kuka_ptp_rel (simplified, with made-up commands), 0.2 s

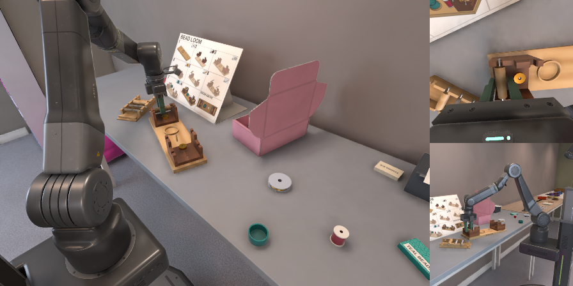R joints -46 42 76 0 61 66, 488 345 59, 0 0 -100, -34 -94 0, 28. Torso joints 387. Base. Camera 54 -440 514, 55 59 -59, 72 -70 -3

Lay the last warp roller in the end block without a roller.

PTP_REL {A1 0.01, A2 -0.42, A3 -0.21, A4 0.00, A5 0.62, A6 -0.01}
GRIP(34.9)
